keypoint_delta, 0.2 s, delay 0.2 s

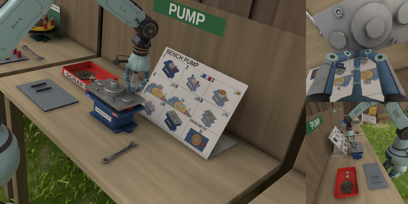R -3 607 1212, -8 100 0, 13 1 99, 15, tips 0 -16 147, 13 8 147, -13 8 146. Base. Camera 758, 6 48 88, 99 -12 0

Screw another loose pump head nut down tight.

R500503501532502504468497492t500500501i500500500m500500500
